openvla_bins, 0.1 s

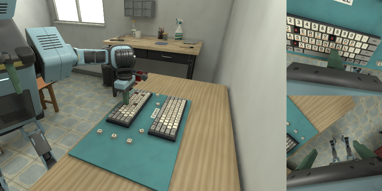R -344 3 341, -2 87 49, -71 34 -62, 110. L -79 29 738, -1 87 50, -38 46 -80, 0. Base. Camera 441, 2 -87 -50

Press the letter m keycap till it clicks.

128 128 128 128 128 128 255 128 120 123 128 128 128 0 128 128 128
